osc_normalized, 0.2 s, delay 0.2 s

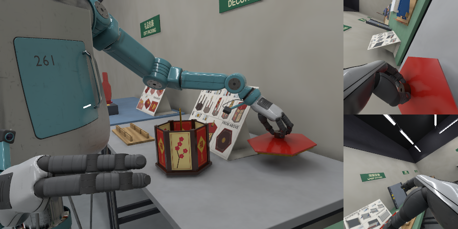R 380 -224 265, 78 61 -13, 60 -68 43, 96, tips 15 -12 123, 21 106 124, 4 106 125. L 556 491 122, 31 42 -85, -82 58 0, 24, tips 15 -24 124, 22 -62 125, 4 -65 125. Base. Camera 534 -475 385, -34 92 -19, 94 33 -7

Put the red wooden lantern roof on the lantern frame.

[0.000, 0.000, 0.000, 0.000, 0.000, 0.000, -1.00, 0.000, 0.000, 0.000, 0.000, 0.000, 0.000, 0.000, 0.000, 0.000, -0.025, -0.085, 0.158, 0.003, -0.011, 0.042, 0.81, 0.000, 0.000, 0.000, 0.000, 0.000, 0.000, 0.000, 0.000, 0.000, 0.000, 0.000, 0.000]
